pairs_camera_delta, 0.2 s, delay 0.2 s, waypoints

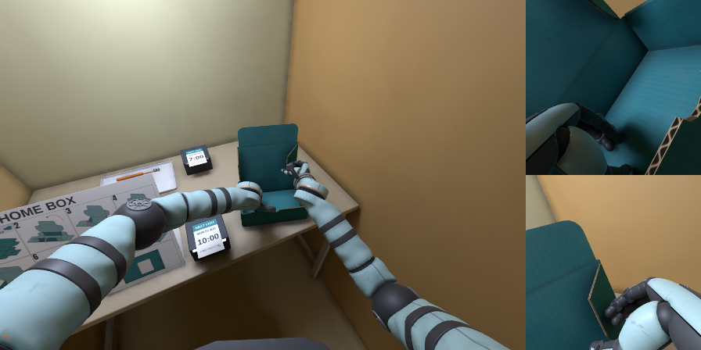R 90 -26 713, -60 -13 79, 74 -46 49, 30, tips 12 18 105, 17 61 105, 4 60 105. L -20 122 783, 0 71 70, -13 70 -71, 25, tips 11 -21 103, 18 -58 105, 3 -60 104. Base. Head -2 40. Camera 1441, 0 -73 -69

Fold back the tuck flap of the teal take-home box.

R: position x=+66 y=+15 z=-12 rotation rx=-5.9 ry=-4.1 rz=-13.5 grip=+1 thumb thumb_x=+0 thumb_y=+0 thumb_z=+0 index index_x=+0 index_y=-1 index_z=+0 middle middle_x=+0 middle_y=+0 middle_z=-1 | L: position x=-2 y=+12 z=+10 rotation rx=+0.0 ry=-0.3 rz=-0.3 grip=+1 thumb thumb_x=+3 thumb_y=+1 thumb_z=+1 index index_x=+0 index_y=+0 index_z=+1 middle middle_x=+0 middle_y=+0 middle_z=+1 | base forward=+0 left=+0 turn_left=+0.0 | head pan=-0.5 tilt=+0.3
